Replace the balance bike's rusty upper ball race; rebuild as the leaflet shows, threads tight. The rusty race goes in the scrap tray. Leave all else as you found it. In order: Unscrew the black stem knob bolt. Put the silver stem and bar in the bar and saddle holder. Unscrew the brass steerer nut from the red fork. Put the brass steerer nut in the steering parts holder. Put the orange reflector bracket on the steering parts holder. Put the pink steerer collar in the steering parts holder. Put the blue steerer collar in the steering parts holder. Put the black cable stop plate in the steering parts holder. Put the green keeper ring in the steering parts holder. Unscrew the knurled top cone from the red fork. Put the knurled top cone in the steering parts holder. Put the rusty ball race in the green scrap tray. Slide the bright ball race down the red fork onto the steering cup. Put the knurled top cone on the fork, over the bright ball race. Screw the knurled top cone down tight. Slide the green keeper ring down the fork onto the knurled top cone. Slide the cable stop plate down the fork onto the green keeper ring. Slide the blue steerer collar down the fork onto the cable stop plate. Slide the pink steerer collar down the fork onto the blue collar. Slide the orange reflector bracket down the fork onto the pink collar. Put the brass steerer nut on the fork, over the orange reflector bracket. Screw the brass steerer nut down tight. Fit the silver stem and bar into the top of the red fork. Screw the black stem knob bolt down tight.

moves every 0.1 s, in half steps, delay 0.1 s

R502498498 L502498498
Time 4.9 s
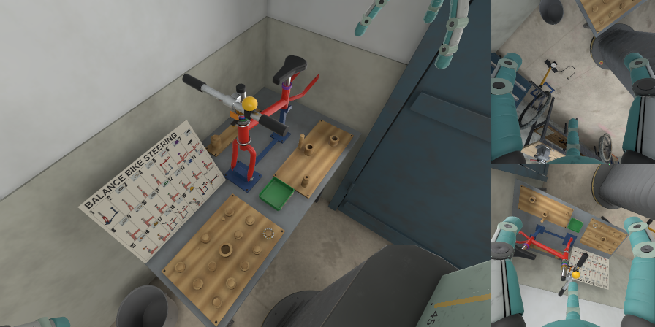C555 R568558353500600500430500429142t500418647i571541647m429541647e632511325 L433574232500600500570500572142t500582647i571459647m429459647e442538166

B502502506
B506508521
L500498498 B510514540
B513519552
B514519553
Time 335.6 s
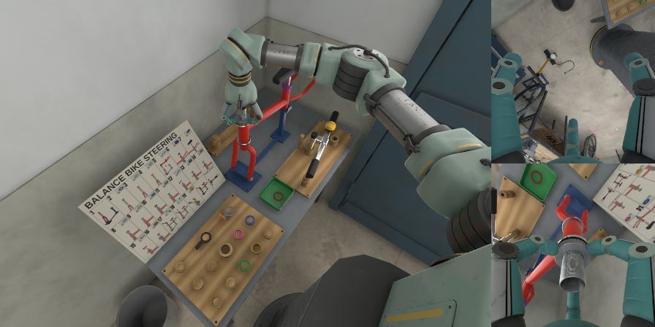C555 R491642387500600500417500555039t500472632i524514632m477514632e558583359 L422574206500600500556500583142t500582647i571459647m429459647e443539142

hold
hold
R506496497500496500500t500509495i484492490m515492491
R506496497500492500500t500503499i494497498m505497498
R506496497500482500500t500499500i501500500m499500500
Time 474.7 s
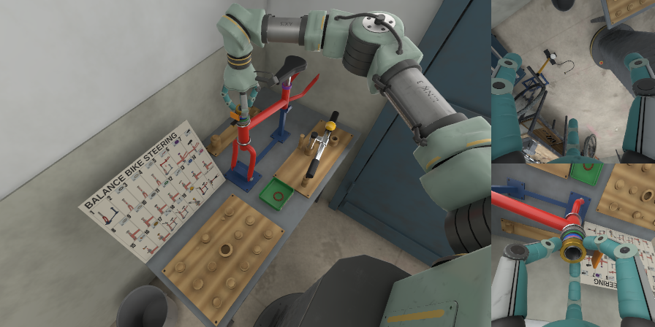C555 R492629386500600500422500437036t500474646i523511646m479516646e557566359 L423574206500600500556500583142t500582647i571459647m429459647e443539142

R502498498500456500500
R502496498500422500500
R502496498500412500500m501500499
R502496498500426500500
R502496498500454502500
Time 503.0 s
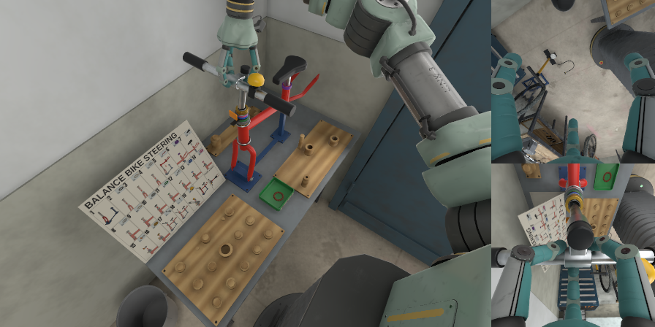C555 R487602383486597479539486409031t500481645i523513645m479513645e555554356 L423574206500600500556500583142t500582647i571459647m429459647e443539142

R500506498t498528484
R504506497t498528484
R506506497t498527484
R505508495t498527484
R504494497t498527484
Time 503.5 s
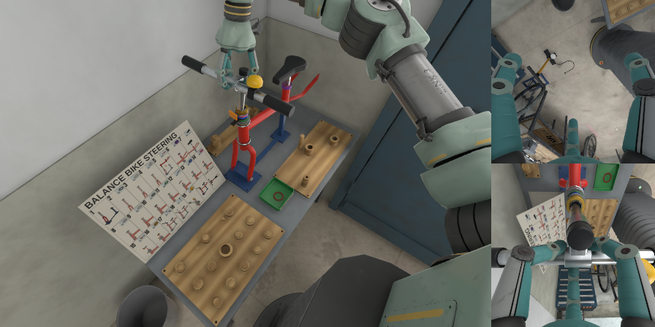C555 R487604383487597479540485409031t500481645i523514645m479513645e553555356 L423574206500600500556500583142t500582647i571459647m429459647e443539142

Rt498527484
Rt498527484
Rt498527484i460483471
Rt498527484
Rt498527484
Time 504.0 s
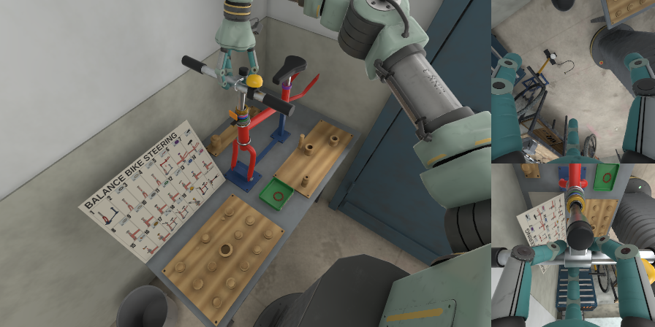C555 R486603383487597479539485409031t500481645i523514645m479513645e552555356 L422574206500600500556500583142t500582647i571459647m429459647e443539142

Rt498527484
R506496497t498527484
R508496501t498527484
R509498505t498527484
R509498505t498527484
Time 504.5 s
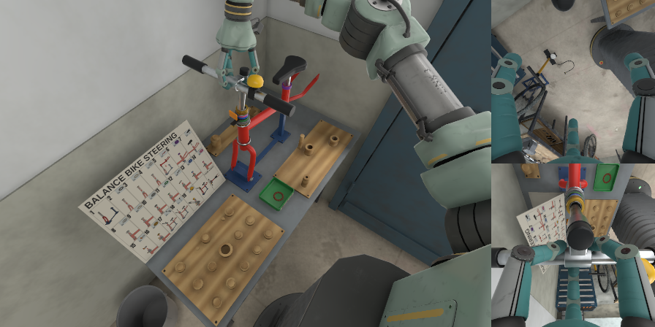C555 R487604384487597479540485409031t500481645i523514645m479513645e553555356 L423574206500600500556500583142t500582647i571459647m429459647e443539142

R508498503t498526484m543477462
R508498501t498526484
R504500497504500497500t498526485
R499502492507500495500t498526485
R496502488509500493500t498526485
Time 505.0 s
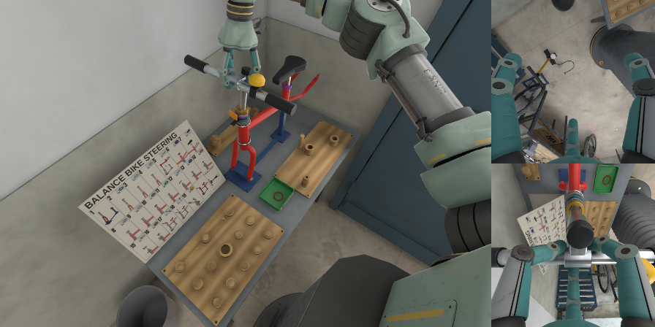C555 R488604385488597479539486409031t500481645i523513645m479513645e553555356 L423574206500600500556500583142t500582647i571459647m429459647e443539142

R494502487511500492500t498526485i460484472
R494502487511500492500t498526485
R494502487509500493500t498526485
R496502486509500493500t498526485
R496502486509500493500t498526485
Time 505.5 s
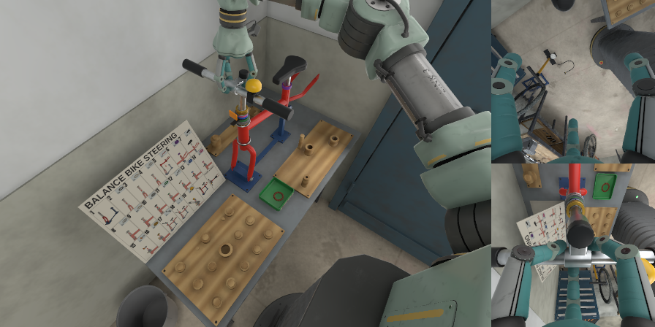C555 R486606383493599486539490408031t500481645i523514645m479513645e552554356 L422574206500600500556500583142t500582647i571459647m429459647e443539142

R496504486509500493500t498526485
R494504489507500495500t498526485
R494504489507500495500t498526485
R497506490505500495500t498526485
R499506490505500495500t498526486
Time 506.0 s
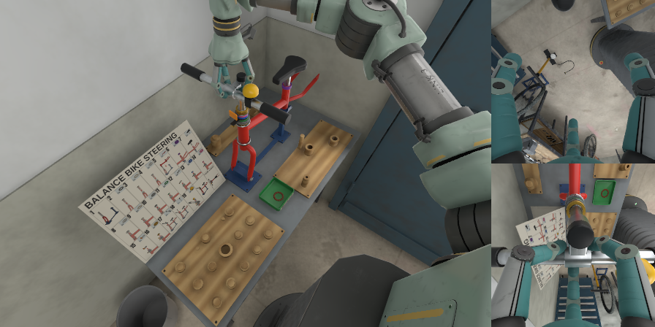C555 R485608381498600492538494408031t500481645i523514645m479513645e551554355 L423574206500600500556500583142t500582647i571459647m429459647e443539142

R501508492t498526486
R501508494t498526486
R501510496t498526485
R504510497t498526485i460485472
R504510497t498526485
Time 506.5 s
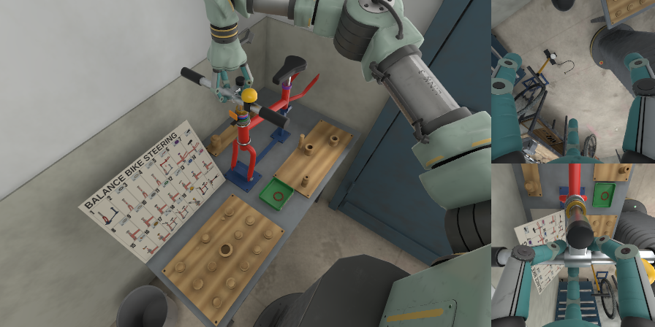C555 R484610380500600494538495408031t500481645i523513645m479513645e550555355 L422574206500600500556500583142t500582647i571459647m429459647e443539142

R503508496t498526485
R501508496t498526485
R501508496t498526485
R502510498t498526486
R504510497t498525486
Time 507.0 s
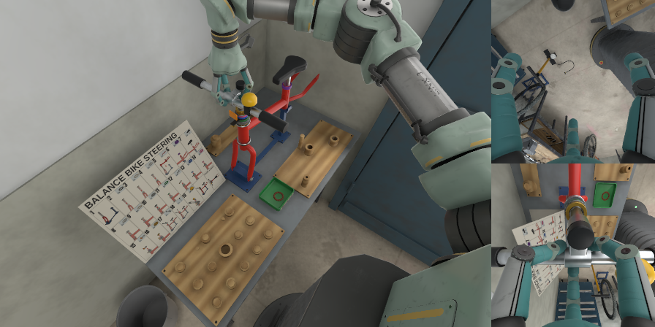C555 R484614380500600494538495408031t500481645i522514645m479513645e550556356 L423574206500600500556500583142t500582647i571459647m429459647e443539142

R504510497t498525486
R502504498t498525486m543478462
R502500498t498525486
Rt498525486
R504496497t498525486
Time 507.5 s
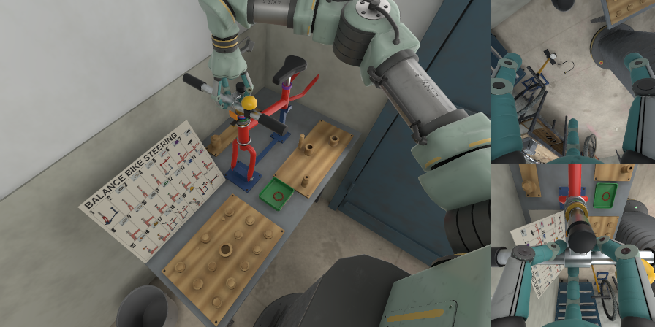C555 R484616380500600495538495408031t500481645i522514645m479513645e550558356 L423574206500600500556500583142t500582647i571459647m429459647e443539142

Rt498525486
R504498497t498521490i466485479m537481472
Rt499508497i485495495m517492493
Rt500499500i500500501m500500501
Rt500498500i502501500m499501500
Rt500497499i502501499m499501499
Rt500496499i503502499m498501499
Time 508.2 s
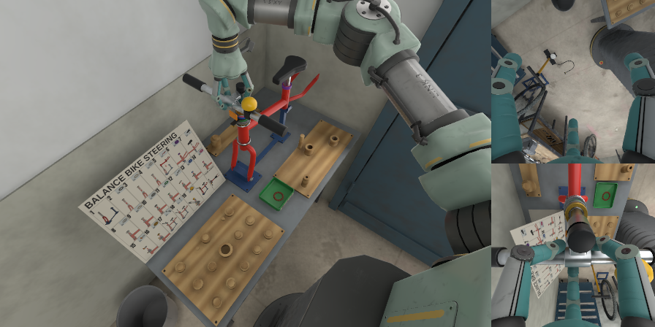C555 R484616380500600494538495408035t500479646i524515646m476514647e550558356 L423574206500600500556500583142t500582647i571459647m429459647e443539142

Rt500487500i508504500m493504499
Rt500488501i510505501m492504500
Ri506503501m494503500
Ri500500501m499500501
R502496498
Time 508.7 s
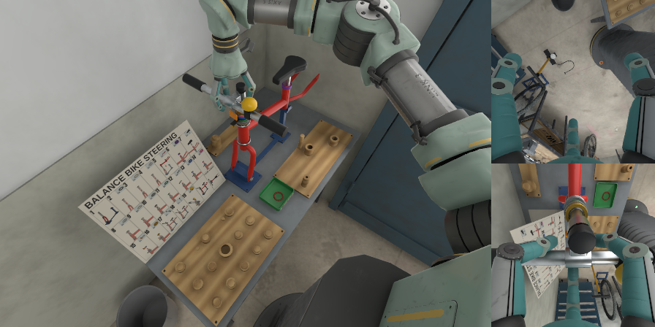C555 R484616380500600494538495408056t500466646i533519646m469518646e550558356 L422574206500600500556500583142t500582647i571459647m429459647e443539142

R502488498502500500500i497498500
R502478498
R504460497506500499500
R504450497506500499500t500502501i497498500m503498500
R508444501508500499500t500510501i490494500m510494500
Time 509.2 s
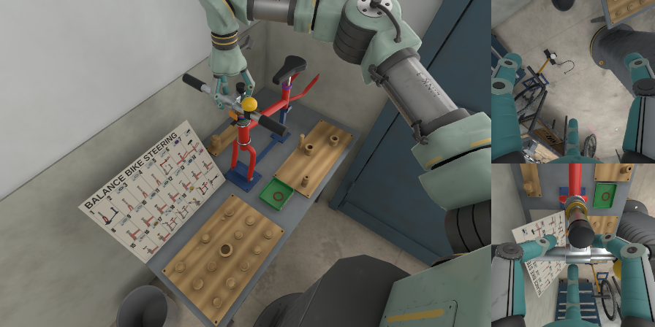C555 R484613380500600495538496408054t500466646i530518647m469517647e550556356 L422574206500600500556500583142t500582647i571459647m429459647e443539142

R513446504506500499500t500507498i490494497m510494497
R524458517t500502500i498499500m502499500
R534474526t500503500i498499500m503499500
R538488529502500500500t500516495i483490492m517490492
R533496524502498500500t500501500i499499500m501500500
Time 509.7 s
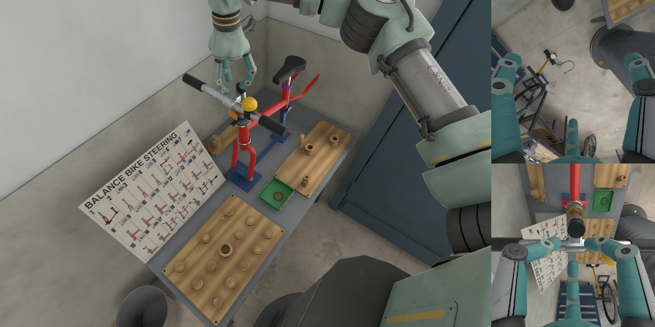C555 R487603383500600499538499407039t500472646i523514646m477513646e552550355 L422574205500600500556500583142t500582647i571459647m429459647e443539142

R522498515502488500500t500506498i493496497m507496497
R511498507500476500500t500495503i507504504m493504504
R504498499500450500500
R501496496500426500500t500497502
R501498496500402500500
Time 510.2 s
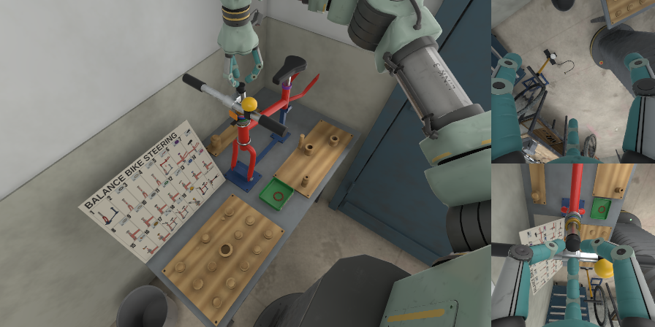C555 R491603386500600500546500411025t500479645i517510644m483510645e555550355 L423574206500600500556500583142t500582647i571459647m429459647e443539142

R502498498500388500500
R502498498500382500500
R504498499500380500500
R504496497500380502500
R504496497500378502500
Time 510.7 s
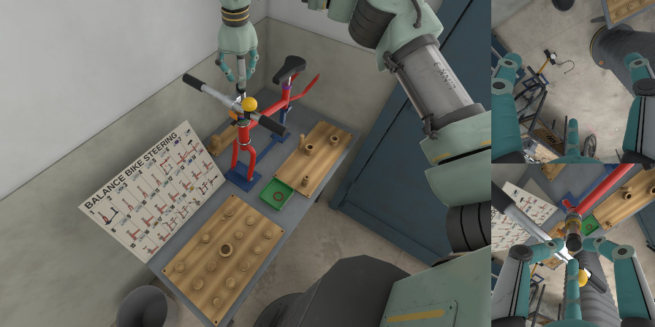C555 R491603386501600500597499475031t500477647i520512646m480512646e555549355 L423574206500600500556500583142t500582647i571459647m429459647e443539142

R504496497500378500500
R504498497500378500500
R502498500500378500500
R502498500500378500500
R502498498500378500500
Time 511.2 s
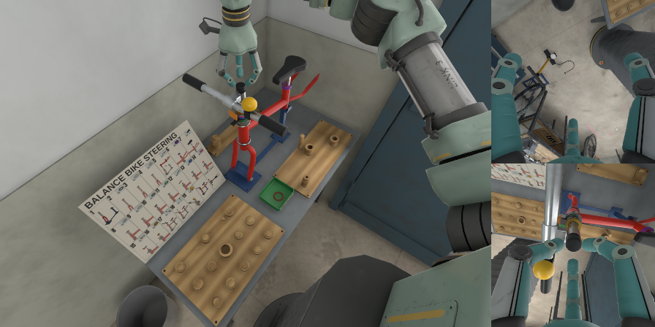C555 R491603386500600500579500561031t500477647i520512646m480512646e555547354 L423574206500600500556500583142t500582647i571459647m429459647e443539142

R504498497500378500500
R504498497500378500500
R502496498500382500500
R502496498500400500500
R502498498500424500500
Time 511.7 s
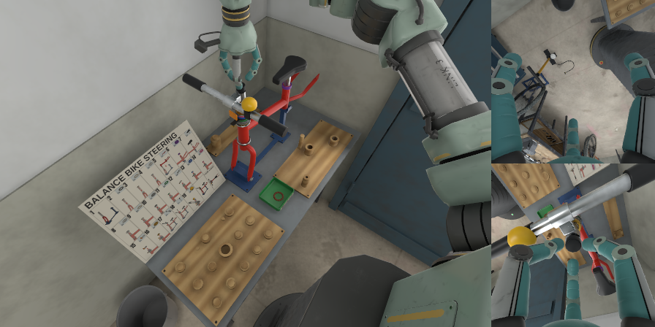C555 R491603386500600500500500600031t500477647i520512646m480512646e555546354 L423574206500600500556500583142t500582647i571459647m429459647e443539142

R504498497500452500500
R504498497500470500500
R504498497500484500500
hold
hold
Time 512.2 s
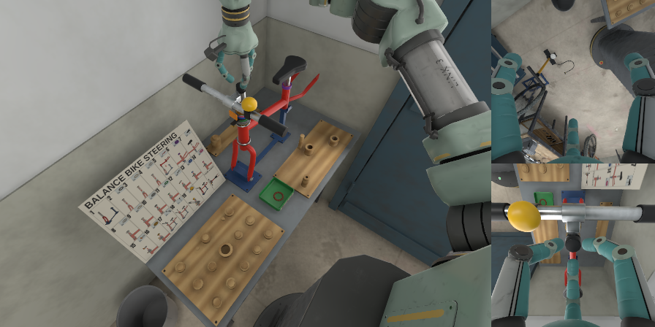C555 R491603386500600500462500592031t500477647i520512646m480512646e555546354 L422574206500600500556500583142t500582647i571459647m429459647e443539142

hold
hold
hold
R504498497
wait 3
R504504499
R504512499
R504520497
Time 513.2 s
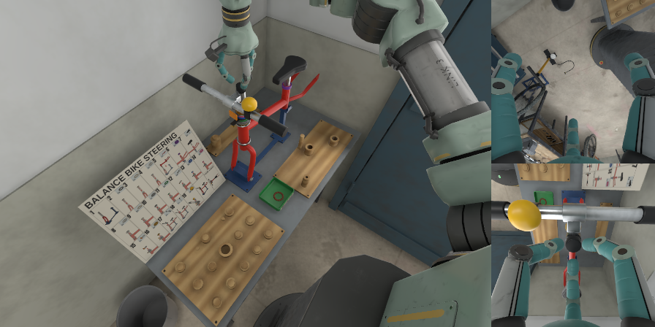C555 R491604386500600500461500592031t500477647i520512646m480512646e555546354 L423574206500600500556500583142t500582647i571459647m429459647e443539142

R502522498
R502520498
R502518500
R504512497
hold
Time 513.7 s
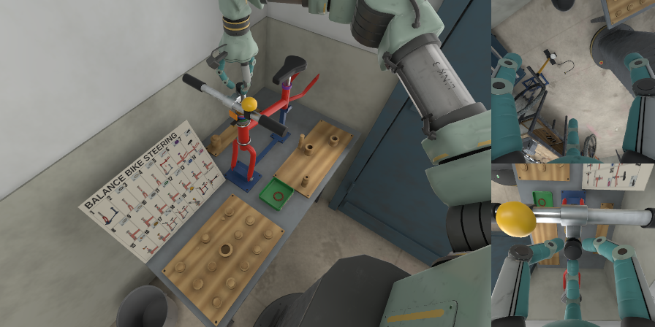C555 R491609386500600500461500592031t500477647i520512646m480512646e555548355 L422574206500600500556500583142t500582647i571459647m429459647e443539142

hold
Rt500505500i497498501m503498501
hold
Rt500505500i496498500m504498500
Rt500505500i495497500m505497500
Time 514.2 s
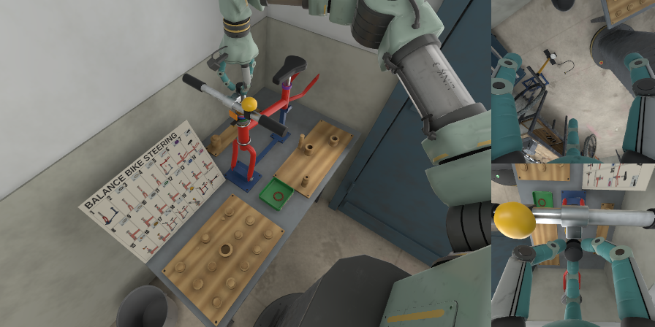C555 R491609386500600500461500592025t500480647i518511647m482510647e555549355 L423574206500600500556500583142t500582647i571459647m429459647e443539142

Rt500505497i493496496m508496496
Rt500510495i487492493m514492493
Rt500515492i481489488m519489488
hold
hold
hold
Rm519490489
R502494498t500515493i481489489
Rt500515492
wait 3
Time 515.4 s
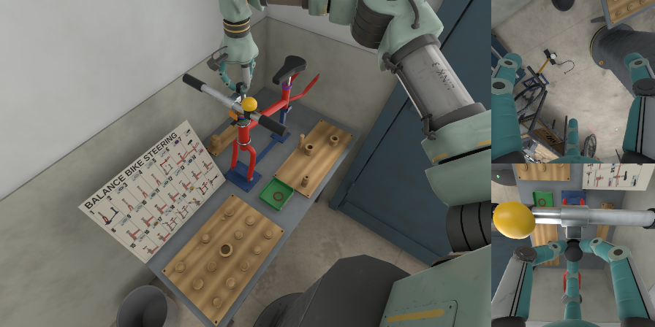C555 R491609386501600500461500592021t500482646i516509646m484509646e555549355 L423574206500600500556500583142t500582647i571459647m429459647e443539142

R502494498500506500500
R504496497500512500500
R504498497500524500500
R504498499500534500500
R504498499500554500500
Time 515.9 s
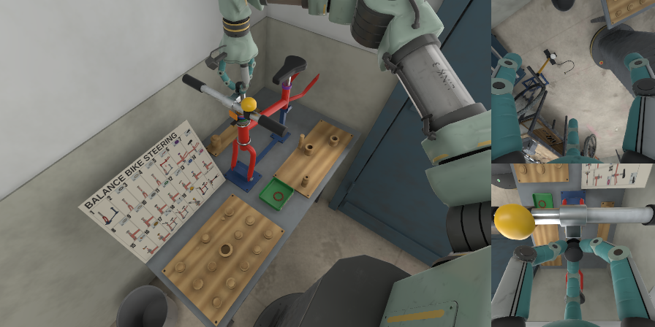C555 R491609386500600500467500594021t500482646i517509646m484509646e555549355 L422574206500600500556500583142t500582647i571459647m429459647e443539142

R504498499500574500500
R504498499500600500500
R504498499500618500500
R504496499500630500500
R504496497500634500500
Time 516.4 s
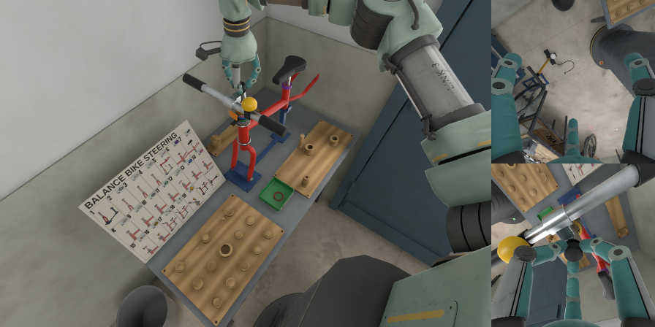C555 R491609386501600500525500597021t500482646i517509646m484509646e555550355 L423574206500600500556500583142t500582647i571459647m429459647e443539142

R504498497502634500500
R504498497502634500500
R504498497500634500500
R504498499500634500500
R502498500500634500500m519488489
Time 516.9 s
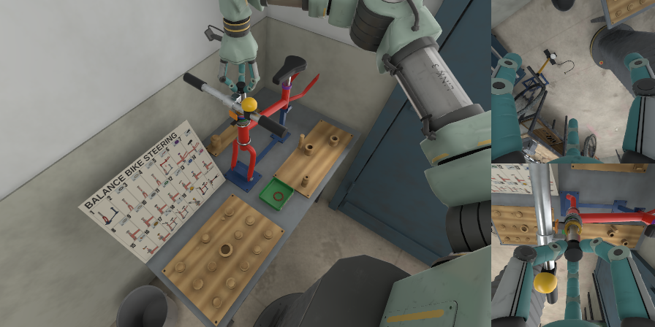C555 R491609386500600500595500531021t500483646i517509646m484509646e556551356 L422574206500600500556500583142t500582647i571459647m429459647e443539142

R502498500500636500500
R502498498500636500500
R504496497500636500500
R504498497500634500500
R504496497500634500500
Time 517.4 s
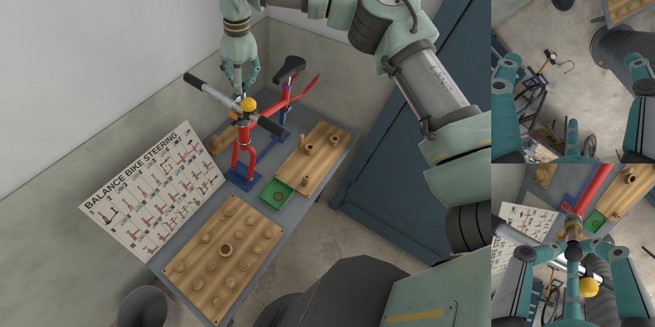C555 R491609386500600500577500436021t500482646i516509646m484509646e556553356 L422574206500600500556500583142t500582647i571459647m429459647e443539142

R504498499502634500500
R504496497500634500500
R504498497500634500500
R504498497500636500500
R504498499500636500500
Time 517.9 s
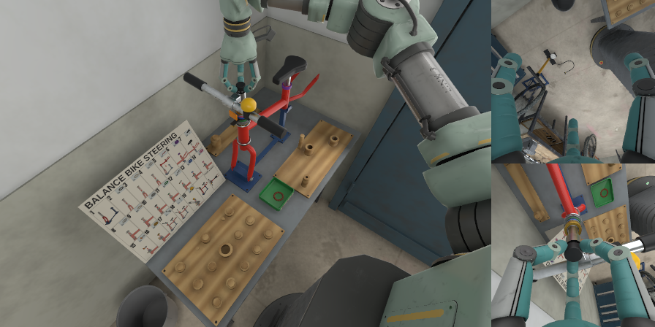C555 R491609386500600500488500401021t500482646i516509646m484509646e556554357 L422574206500600500556500583142t500582647i571459647m429459647e443539142

R502498498500636500500
R504496497500634500500m520490489
R504496497500634500500
R504496497500634500500
R502498498500634500500
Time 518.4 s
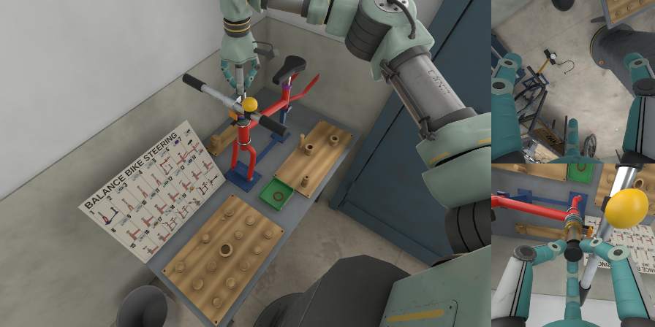C555 R492609386500600500410500457021t500482646i516509646m484509646e556557357 L423574206500600500556500583142t500582647i571459647m429459647e443539142

R502498498500634500500
R502498500500630500500
R504498497500602500500
R504498497500568500500
R504498497500532500500
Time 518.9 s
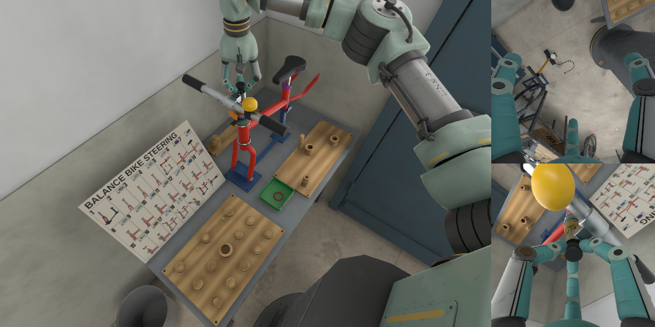C555 R491609386500600500413500549021t500482646i516509646m484509646e556559358 L422574206500600500556500583142t500582647i571459647m429459647e443539142

hold
hold
hold
R502496500500498500500t500508497i490494495m510495495
R502496500500492500500t500499500i499500500m501500500
R502496498500484500500t500498500i501501500m499501500
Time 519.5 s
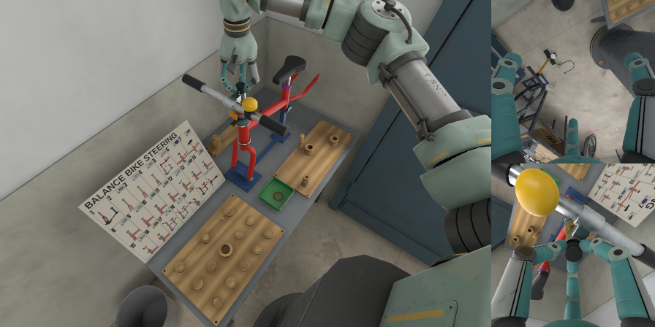C555 R491609386500600500421500561021t500482646i516509646m484509646e556560358 L423574206500600500556500583142t500582647i571459647m429459647e443539142

R504498497500470500500t500497500i502501500m498501500
R504498497500446500500
R504498497500422500500m499501500
R502498498500398502500
R502498498500380502500
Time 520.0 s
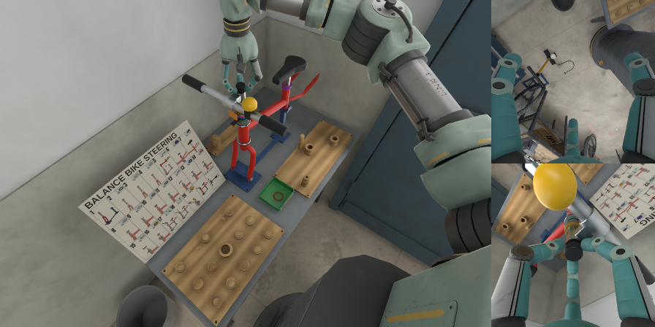C555 R492609386501600500407501536027t500479646i519511647m482510647e556559358 L423574206500600500556500583142t500582647i571459647m429459647e443539142

R502496498500370500500t500501500
R504496497500368500500t500499500m499500500
R502498498500368500500i501501500m499501500
R504498497500368500500
R502498498500366500500
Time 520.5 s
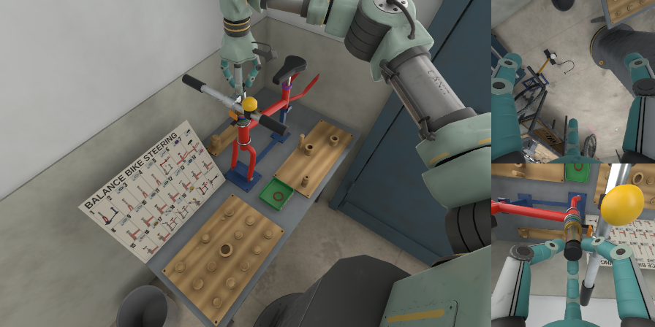C555 R491609386500600500411500455027t500478646i519511646m481511647e556556357 L423574206500600500556500583142t500582647i571459647m429459647e443539142

R504496497500366500500
R502498498500368500500
R504496499500368502500
R502498498500368502500
R504498497500366500500
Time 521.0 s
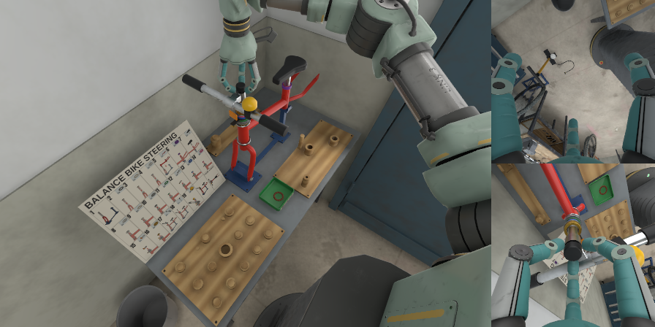C555 R491609386500600500499500400029t500478646i520511646m480511647e556554357 L423574206500600500556500583142t500582647i571459647m429459647e443539142

R504498497500366500500
R504496499500368500500
R502496498500368502500
R502498498500368502500
R502498498500366500500
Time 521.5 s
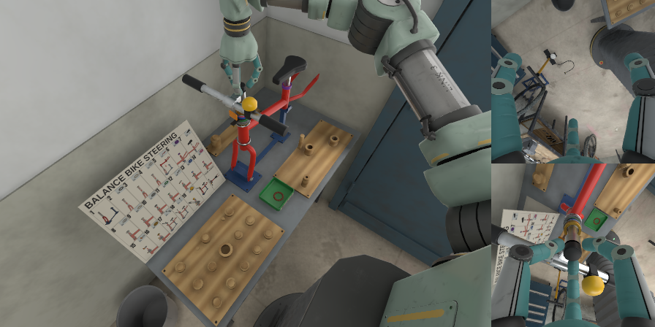C555 R492609386500600500583499444029t500478646i520511646m480511647e556552356 L423574206500600500556500583142t500582647i571459647m429459647e443539142

R504498497500366500500
R502496498500366500500
R502498498500368502500
R502498498500368502500
R504498497500368500500
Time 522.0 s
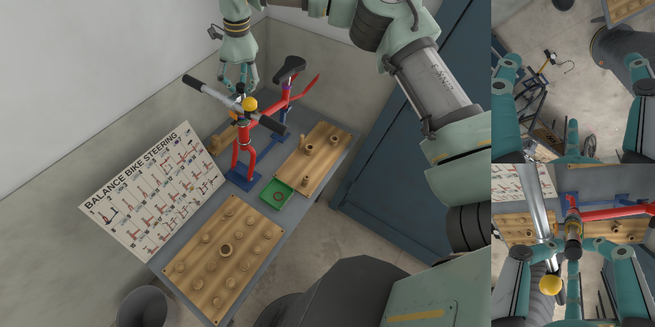C555 R491609386500600499595500530029t500478646i520511646m480511647e556551356 L423574206500600500556500583142t500582647i571459647m429459647e443539142

R504498497500366500500
R504496499500366500500
R502496500500366502500
R502496498500374500500t500503500i497498500m504498500
R502498498500406500500t500504500i496498500m504497500
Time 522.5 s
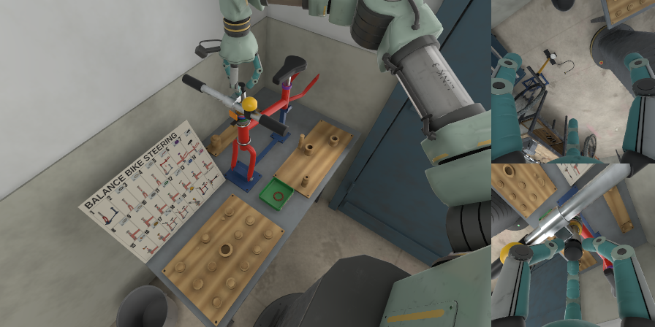C555 R491609386500600500517500599029t500478646i520511646m480511647e556549355 L423574206500600500556500583142t500582647i571459647m429459647e443539142

R504498497500446500500t500504500i496498500m505497500
R504498497500482500500t500504500i496498500m501500500
R504498497500506500500t500503499i496497498m505498498
R502498498500538500500t500508496i488493494m513493493
R502498500500568500500t500511494i485491491m517491491
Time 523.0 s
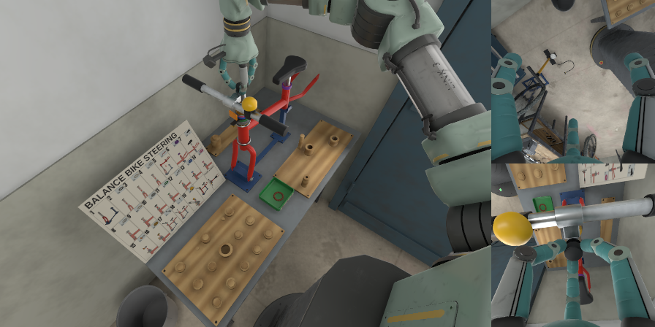C555 R491609386500600500476500597023t500481647i517510647m482510647e555549355 L423574206500600500556500583142t500582647i571459647m429459647e443539142

R504498497500598500500m515491492
R504496497500618500500
R504496497500632500500i486493493
R502496498500636500500t500510496
R502496498502638500500
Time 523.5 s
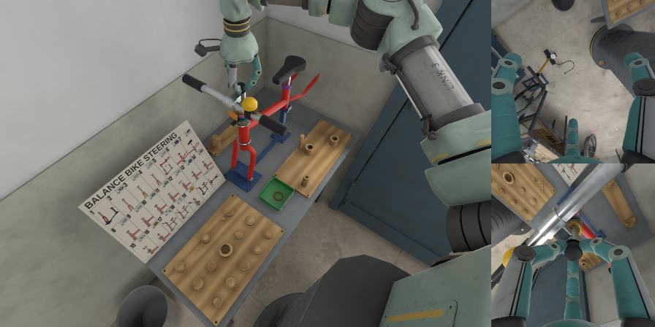C555 R491609386500600499544500590021t500482646i517509646m484509646e556550355 L422574206500600500556500583142t500582647i571459647m429459647e443539142

R504496497502636500500
R504496497500638500500t500512494i484492491m516491491
R504496497500638500500t500510496i486493493m514492493
R502496498500638500500t500510495
R504496497502636500500
